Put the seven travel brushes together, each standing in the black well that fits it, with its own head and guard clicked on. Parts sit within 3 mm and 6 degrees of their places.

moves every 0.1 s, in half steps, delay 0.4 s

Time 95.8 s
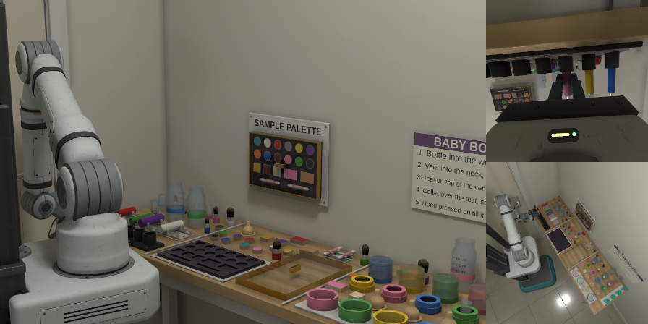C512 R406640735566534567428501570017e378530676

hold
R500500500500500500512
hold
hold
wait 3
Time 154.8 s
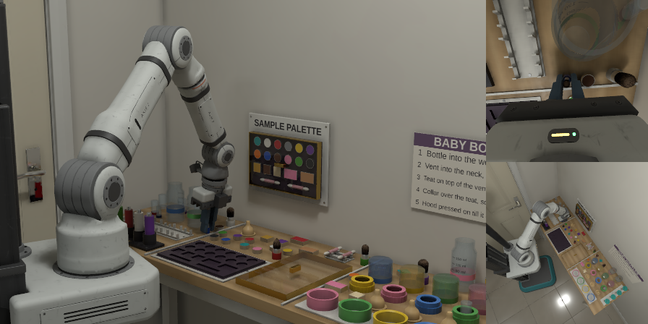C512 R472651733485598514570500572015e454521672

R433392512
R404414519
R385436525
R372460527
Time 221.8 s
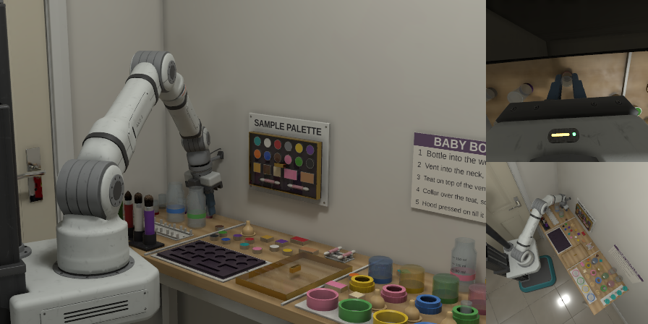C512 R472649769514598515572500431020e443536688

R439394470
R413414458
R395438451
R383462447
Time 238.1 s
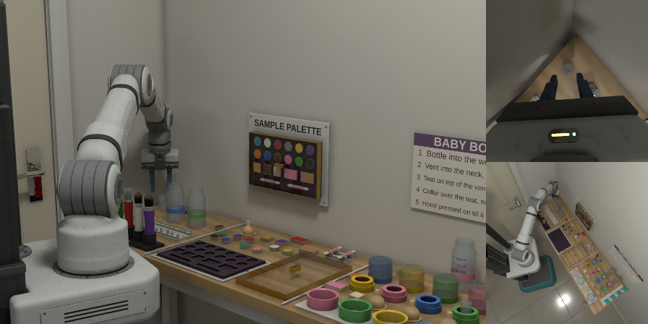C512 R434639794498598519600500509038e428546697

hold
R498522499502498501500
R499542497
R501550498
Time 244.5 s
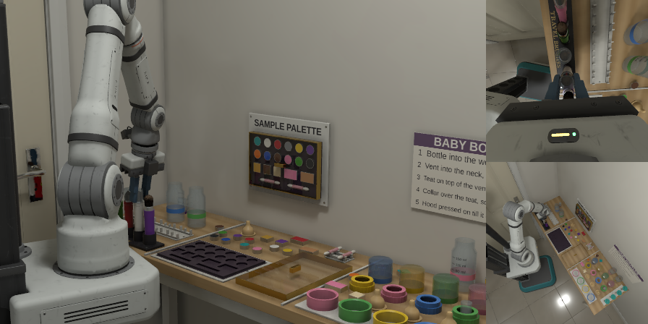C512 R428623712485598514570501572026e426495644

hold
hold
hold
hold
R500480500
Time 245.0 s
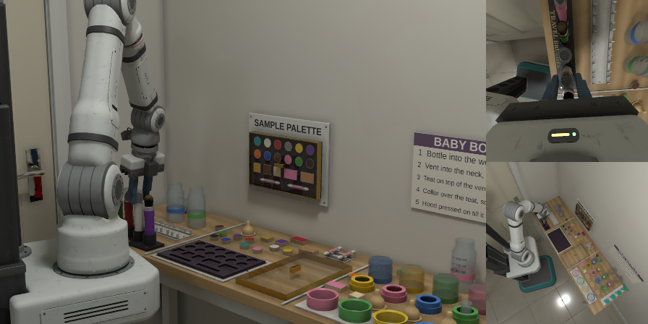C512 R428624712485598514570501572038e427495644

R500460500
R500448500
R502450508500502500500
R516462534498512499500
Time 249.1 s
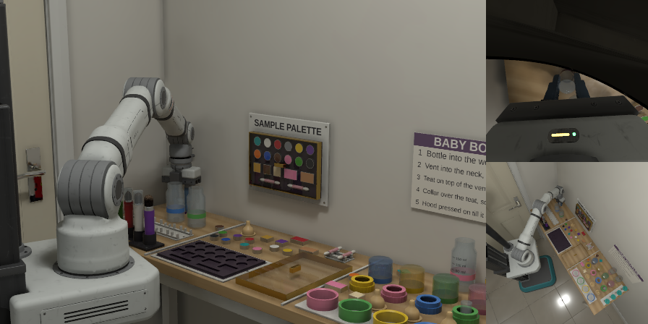C512 R451650782500600499591500459028e436553698

R500396496
R496410486500498500500
R491426457500492500500
R484438424500484500500
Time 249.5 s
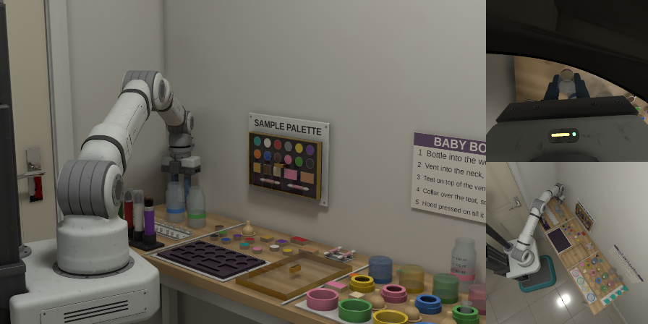C512 R451639782500600499591500459028e436549697

R478450388500478500500
R473464372498476499500
R472476365498476499500
R473484363497474501500
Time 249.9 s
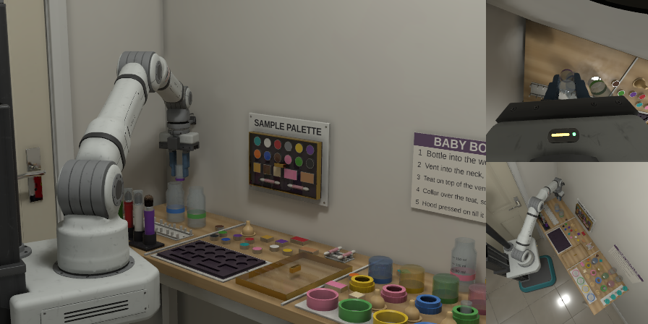C512 R449620774500600500593500464028e434531687

R472486361497474501500
R473488363499474502500
R472490365500474500500
R475492369498474499500
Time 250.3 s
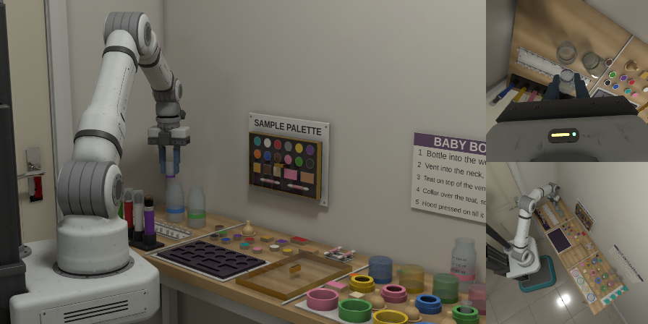C512 R445614750501600500598499479028e431513672

R477496386498478499500
R481500408497482501500
R487506439497486501500
R492510464
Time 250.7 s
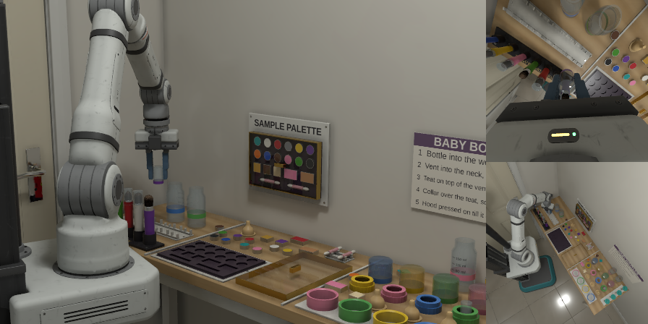C512 R439612722500600501600500497028e427499651

R497508485500496500500
hold
R500500500
hold
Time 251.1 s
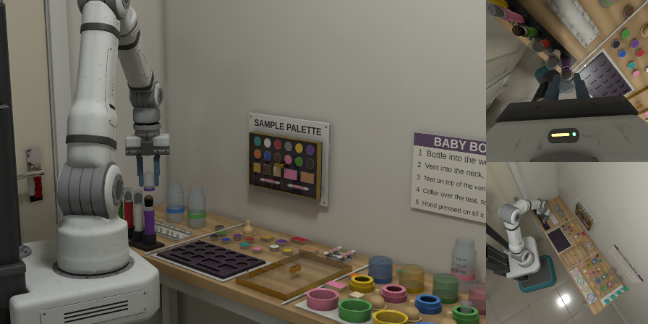C512 R436613705500600500600500509028e425492636

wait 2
R500514500
R502530501499500502500
R502542501
R502542501
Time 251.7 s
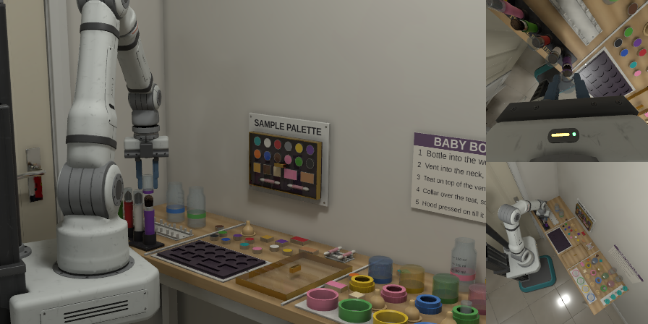C512 R436613704500600500599500510028e424492636

R500536500
R498530499
R500522500
R500520500
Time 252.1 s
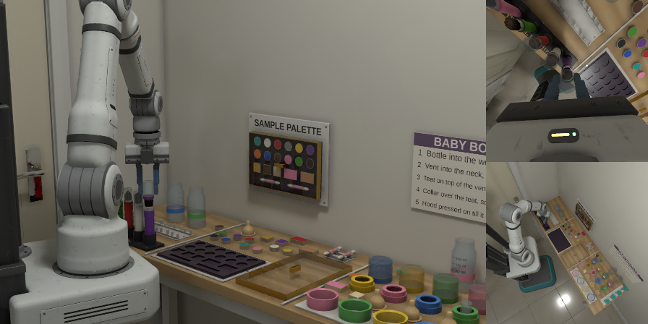C512 R436618704499600499599501510028e425494640

R500520500
R500526500
R500526500
hold
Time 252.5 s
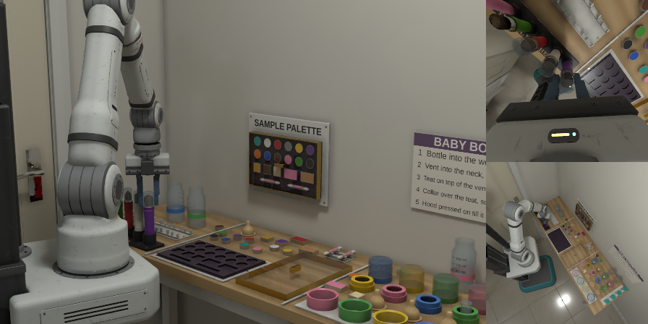C512 R436624704500600499599501510028e426495644

R500522500
hold
R500520500
R500508500
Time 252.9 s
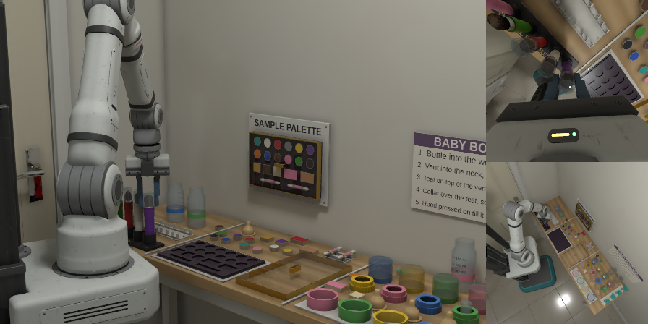C512 R436625704500600500599500510028e426496645

R500496500
R500492500
hold
hold
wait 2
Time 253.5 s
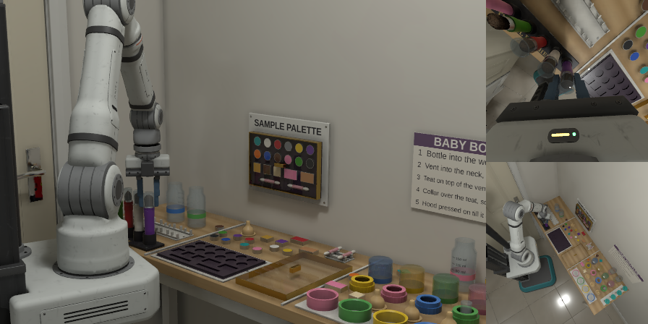C512 R436625704500600500599501510028e426496644

R500504500
R500506500500500500512
R500506500
hold
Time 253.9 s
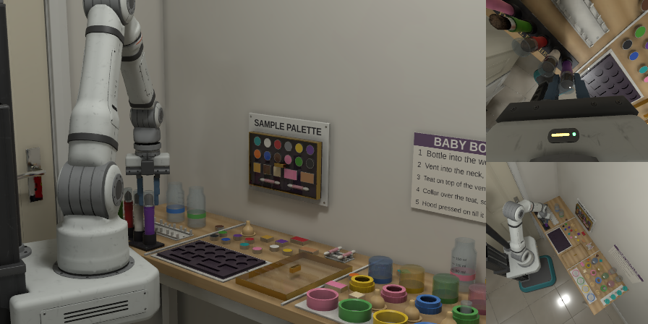C512 R436624704499600499599501510028e426495644

hold
hold
hold
hold
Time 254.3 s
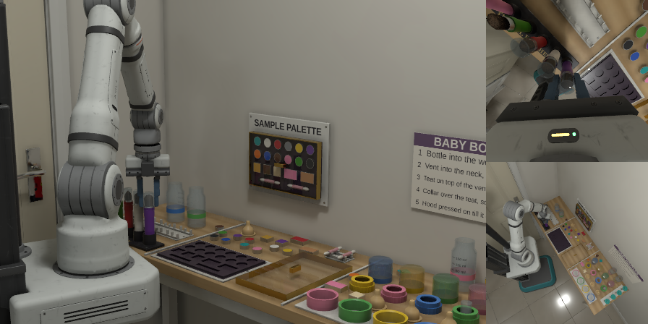C512 R436625704499600499599501510032e426496645

hold
hold
hold
hold
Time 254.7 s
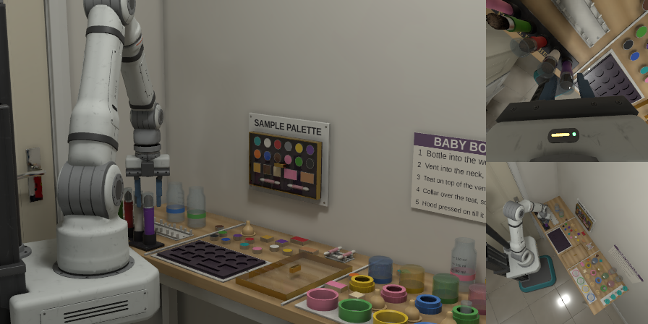C512 R436625704499600499599501510040e426496645

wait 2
R500480500
R500460500
R499438497
R502430496
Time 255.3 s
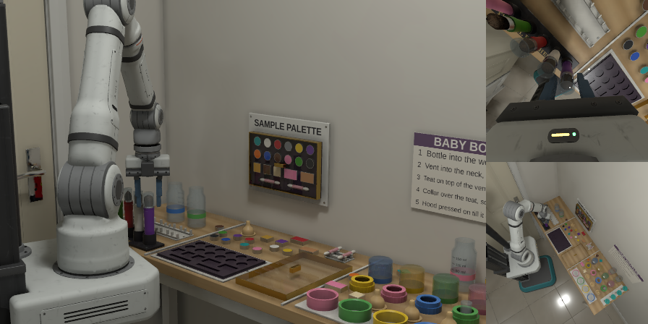C512 R436625704499600499599501510040e426496645

R511438492498498499500
R528458481498496499500
R556480462498494499500
R583494442498492499489
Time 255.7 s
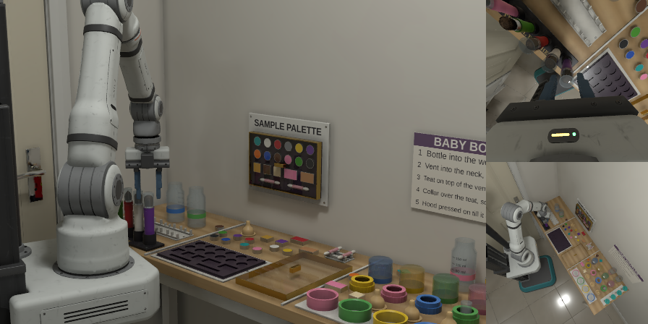C512 R436618704499600500599501510040e425493640

R601506429496488498500
R608514426495486497500
R611520423495486497500
R612522422495488497500
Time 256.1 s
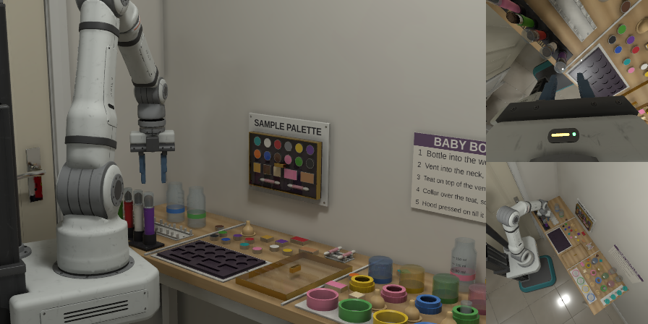C512 R442609701500600499599500513040e425491631

R614522422496488495500
R613522424496486495500
R611524423496486495500
R612524422495486497500
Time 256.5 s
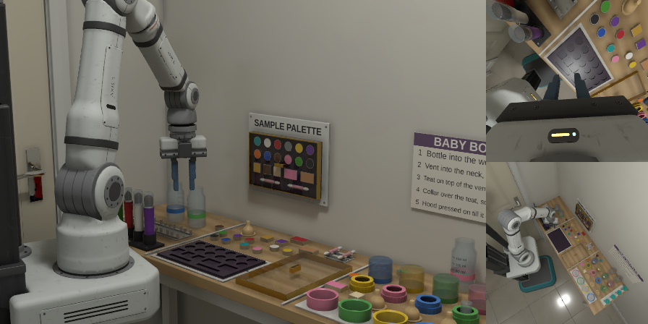C512 R466611684501600496597500522029e432490626

R612524422495488497500
R614522422496488495500
R614522422496486495500
R613522424495486497500
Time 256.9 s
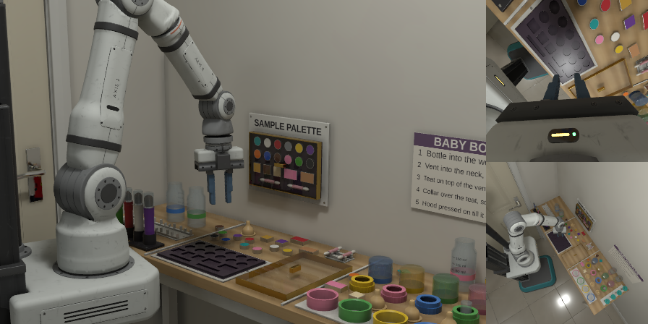C512 R488616668503600494595499531029e441492625

R613524424495486497500
R614524422496486495500
R612524422497488496500
R614524422496488498500
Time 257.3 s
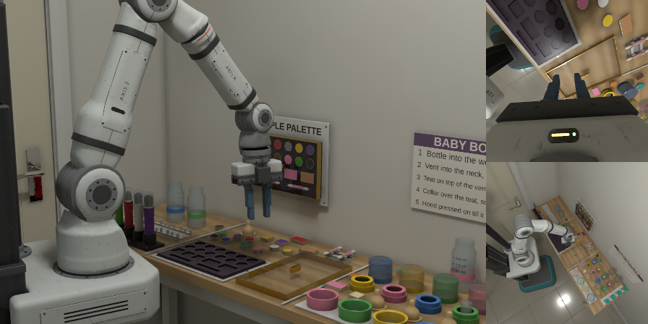C512 R508620655504600493592499539029e451494625

R613524424495486497500
R613522424496486495500
R611522423496486495500
R614524422495486497500
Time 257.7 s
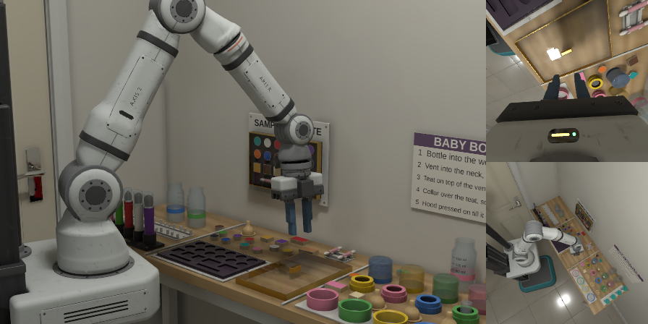C512 R531624639506599491588499547029e465500622

R614524422495486497500
R613524424496488495500
R611522423496488495500
R613524424495486497500
